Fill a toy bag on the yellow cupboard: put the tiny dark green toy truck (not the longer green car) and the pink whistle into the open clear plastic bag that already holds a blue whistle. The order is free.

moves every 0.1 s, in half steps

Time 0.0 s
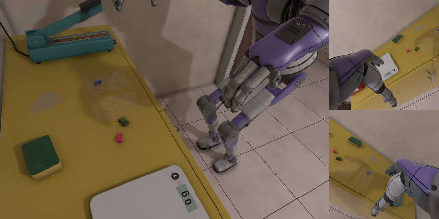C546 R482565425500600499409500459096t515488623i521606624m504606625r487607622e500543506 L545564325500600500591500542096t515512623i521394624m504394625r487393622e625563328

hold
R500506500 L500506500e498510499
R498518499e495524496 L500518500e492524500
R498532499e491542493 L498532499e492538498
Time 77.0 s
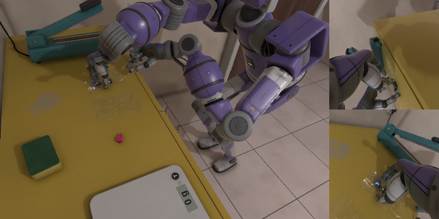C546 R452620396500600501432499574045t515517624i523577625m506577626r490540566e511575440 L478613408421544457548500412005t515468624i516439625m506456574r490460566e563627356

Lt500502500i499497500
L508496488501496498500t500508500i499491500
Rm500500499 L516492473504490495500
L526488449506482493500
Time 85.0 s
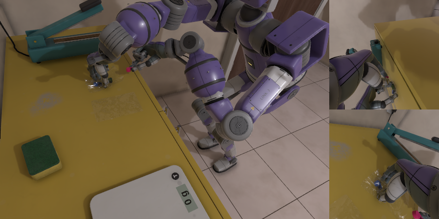C546 R452620396500600501432499574036t515521624i524573625m506573625r490540565e511575440 L479613409423550460546500411000t515463624i516446625m506455564r490458557e563626356

L469508477
L474506482
L481504486
L488502491
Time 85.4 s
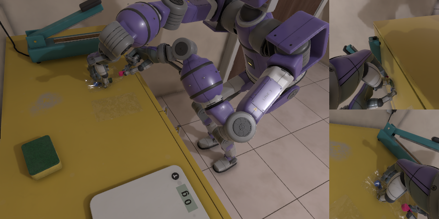C546 R452620396500600501432499574037t515521624i524573625m506573625r490540565e511575440 L474614405422550463543501410000t516463624i516445625m506455564r490458557e564625354

L493502494
hold
L500500500
hold
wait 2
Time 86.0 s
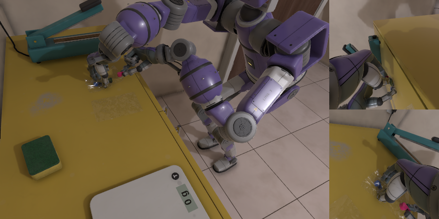C546 R452620396500600501432499574037t515521624i524573625m506573625r490540565e511575440 L473614404422550463543501410000t516463624i516445625m506455564r490458557e564625354

L496502499
L493502496
L488504492
L484506489
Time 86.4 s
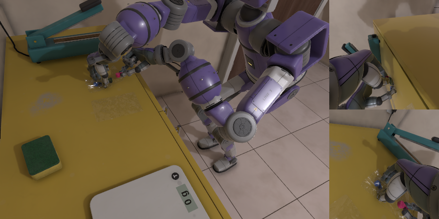C546 R452620396500600501432499574037t515521624i524573625m506573625r490540565e511575440 L471615403422550463543501410000t516463624i516445625m506455564r490458557e564625354

L482508489498502499500
L484508489498502501500
L484510489499502502500
L484510489499502502500
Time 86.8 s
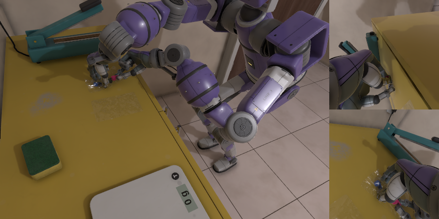C546 R452620396500600501432499574037t515521624i524573625m506573625r490540565e511575440 L468617401421549463542500409000t516463624i516445625m506455564r490458557e564625354

L486510492t500494499i501508498
Rt499500500 L489510495
L494510498
L496506499
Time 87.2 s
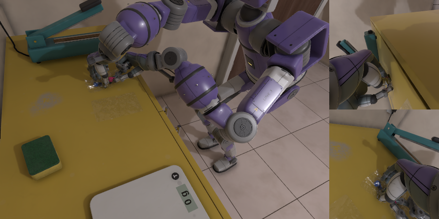C546 R452620396500600501432499574036t515521624i524573625m506573625r490540565e511575440 L466618400421548463542500409000t515463624i516447626m506455564r490458557e564625354

hold
L498502499t501492498i501507498
Lt501493498i501506498
Lt501495499i501505499m500501502r500500501
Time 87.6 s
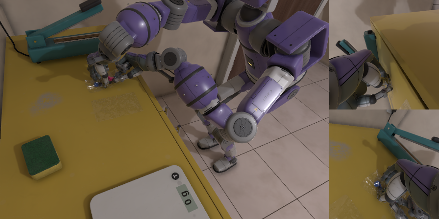C546 R452620396500600501432499574036t515521624i524573625m506573625r490540565e511575440 L465618400421548463542500409000t515463624i516447626m506455564r490458558e564625354

Lm500501503r500500502
Lt501496499i501505499m500500502
Lt501500499i500500499m500500504r500501503
Lt500504499i498491500m500500506r500501505
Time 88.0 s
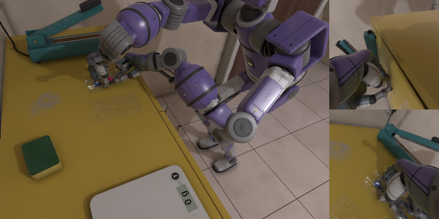C546 R452620396500600501432499574036t515521624i524573625m506573625r490540565e511575440 L465619400421548463542500409000t515464624i517447626m506456568r490459561e564625354

Lt500506500i498490500m500500507r500501506
Li499490499
Lt501505500i500496499
hold
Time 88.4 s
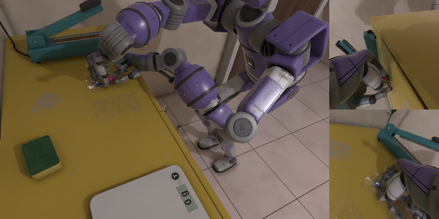C546 R452620396500600501432499574036t515521624i524572625m506573625r490540565e511575440 L465619400421549463542500409008t515469624i516437625m506456574r490459566e564625354

hold
Lt500502501
Lt500498500i500502499
Lt500493498i500506498m500501497r500500498
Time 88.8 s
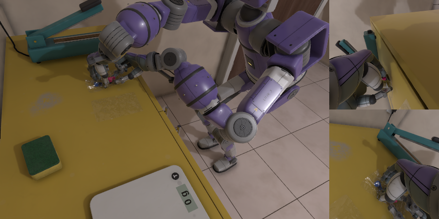C546 R452620396500600501432499574036t515521624i524572625m506573625r490540565e511575440 L465619400421548463542500409007t515469624i516439625m506456574r490459566e564625354

Lt500493498m500500497r500500497
Lm500500497
Li500501500m500500497r500500497
Lm500500497r500500497
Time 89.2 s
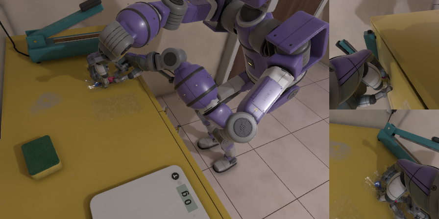C546 R452620396500600501432499574036t515521624i524572625m506573625r490540565e511575440 L465619400421548463542500409000t515464622i516443623m507456570r490459562e564625354

Li500501500m500500497
Lt500503501i499497501m500500497r500500497
Lr500499499
Lt500502501m500500501r500499501
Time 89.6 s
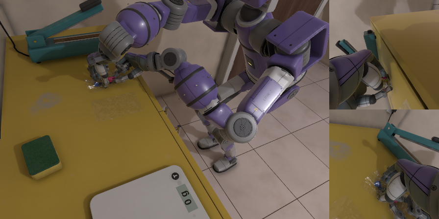C546 R452620396500600501432499574036t515521624i524572625m506573625r490540565e511575440 L465619400421548463542500409002t515466623i516441624m507456567r490459559e564625354

Lt500503501i500497501m500500503r500500503
Lm500501504r500501504
L502498501m500500503
L503498503m500500503r500500502
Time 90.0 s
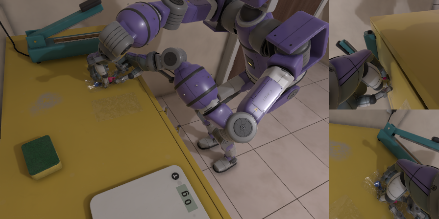C546 R452620396500600501432499574036t515521624i524572625m506573625r490540565e511575440 L466618400421548463542500409005t515468624i516439625m507456571r490459563e564625354

L507496506
L511496507r500500501
L512496508
L512494508t500501500i499498500m499500502r500501502
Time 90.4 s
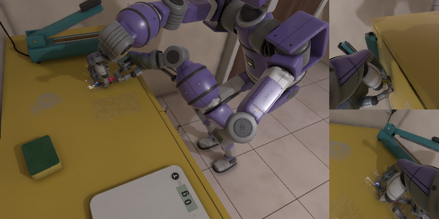C546 R452620396500600501432499574036t515521624i524572625m506573625r490540565e511575440 L468617401421548463542500409006t515468624i516439625m507456573r490459564e564625354

L512492509501498498500
L514492510
L516492511
L516492509501498498500
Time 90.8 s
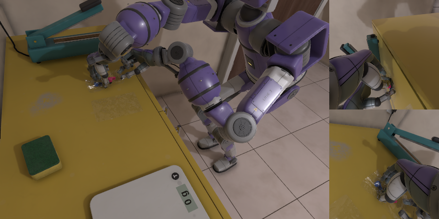C546 R452620396500600501432499574036t515521624i524572625m506573625r490540565e511575440 L471616403421549463543500410007t515469624i515437625m506456574r490460566e564625354

L516490509
L520490512
L523490513
L525492513
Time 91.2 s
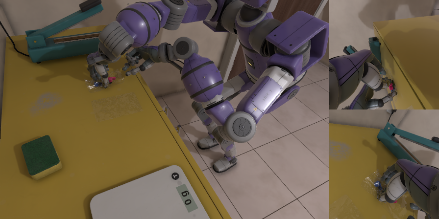C546 R452620396500600501432499574036t515521624i524572625m506573625r490540565e511575440 L476614406422550462543500410008t515469624i515437625m506456575r490460566e564625354

L520494512
L514496508
hold
hold
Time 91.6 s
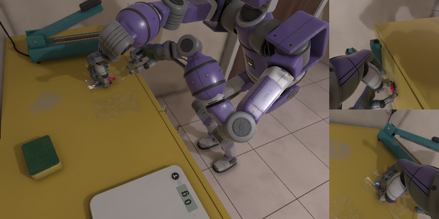C546 R452620396500600501432499574036t515521624i524572625m506573625r490540565e511575440 L478613407422550462543500410008t515469624i515437625m506456575r490460566e564626354

L500500500
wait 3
R498502499500494500500i500501500
R498502499500488500500t500496500i500504500m500504500r500500501
R500502500500486500500t500492500i500507500m500508500
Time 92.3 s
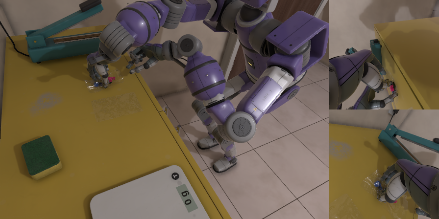C546 R452620396500600501429499571038t515521624i524574625m506573625r490540565e509574442 L478613407422550462543500410008t515469624i515437625m506456575r490460566e564626354

R500502500500486500500t500491500i500508500m500509500r500500501
R500502500500486500500t500491500i500508500 L500500500
R499502502500486500500t500493500i500506500
R500502500500484500500i500505500
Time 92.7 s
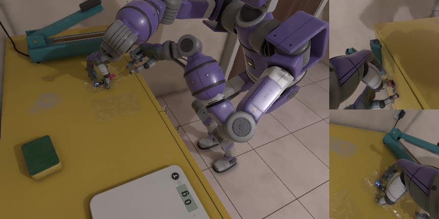C546 R452620396499600501423499563055t515512624i523582625m506582625r490540566e506573447 L478613407422550462543500410008t515469624i515437625m506456575r490460566e564625354

R500502500500486500500t500496500
Ri500501500
Ri500498500
R500502500500498500500
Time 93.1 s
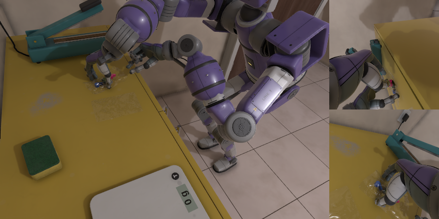C546 R452620396499600501419499558059t515509624i523584625m506582625r490540566e504572450 L478613407422550462543500410008t515469624i515437625m506456575r490460566e564625354

Rt499500500
R500502500500500500500
hold
Rt499501501
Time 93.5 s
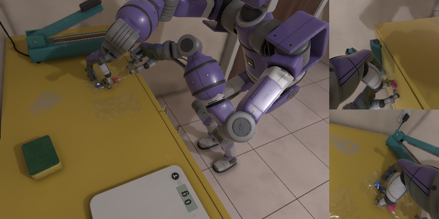C546 R452620396499600500418499558058t515509624i523583625m506582625r490540566e504572450 L478613407422550462543500410008t515469624i515437625m506456575r490460566e564625354

Lt500501500i500499500
R500498500t499502500 L504498501t500507500i500493500
R500496500t500501500i500499500m500499500 L512494501t500512500i500488500
R500488500t501505500i500497500m500497500r500500499 L525488501t500512500i499488500
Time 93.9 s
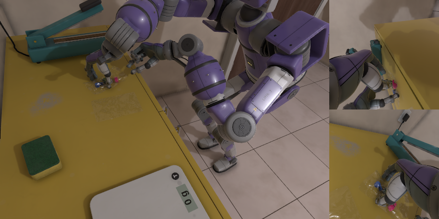C546 R452619396499600500419499558057t514511625i523582625m506582625r490540566e504572450 L479612408422550462543500410017t515475624i516431625m506456575r490460566e564625354

R500478500t501510499i500494500m500494499r500500497 L536484497
R502468501t500500499i500501500m500501500r500500501 L545478494i500497500
R506460502t500496500 L551476489
R509448511r500500502 L556474484
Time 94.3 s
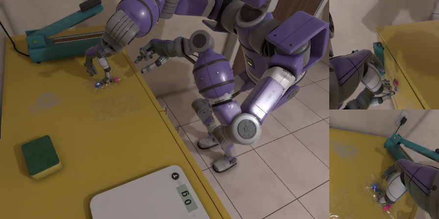C546 R453613396499600500419499558053t515514624i523581625m506581625r490540566e505569450 L488608406422550462543500410028t515483624i515423625m506456575r490460566e566624351

R515444523 L557476480
R518440534 L548480482
R519438543 L535484485
R517446542 L521490491
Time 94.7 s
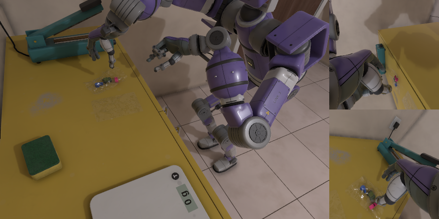C546 R456601403499600500418499558056t515511625i523582625m506582625r490540566e503561459 L499603403422550463543500410028t515483624i515423625m506456575r490460566e571622346

R514460533
R507476519 L501500498
R502490509
R499498502
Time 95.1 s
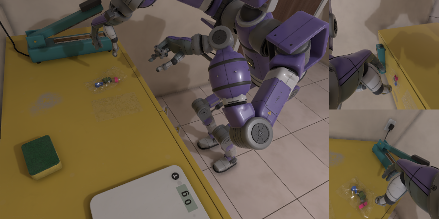C546 R458595407499600500418499558056t515511625i523582625m506582625r490540566e502557464 L500603402422550462543500410028t515483624i515423625m506456575r490460566e571621345

R500500500
hold
hold
hold
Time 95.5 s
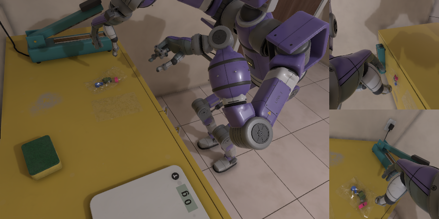C546 R458595407499600500419499558056t515511625i523582625m506582625r490540566e502557464 L500603402422550462543500410028t515483624i515423625m506456575r490460566e571621346

hold
hold
hold
hold
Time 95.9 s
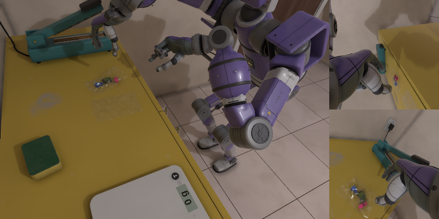C546 R458595407499600500419499558056t515511625i523582625m506582625r490540566e502557464 L500603402422550462543500410028t515483624i515423625m506456575r490460566e571621346

done
